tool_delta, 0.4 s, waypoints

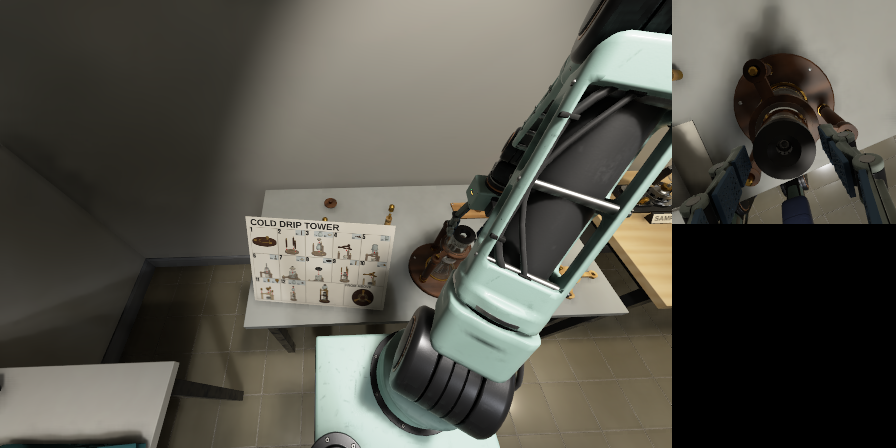R 363 605 404, 0 100 0, 99 0 -15, 71. Base. Camera 1575, 0 82 58, 100 0 0

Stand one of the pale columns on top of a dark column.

R516473463500500500500 B500500500
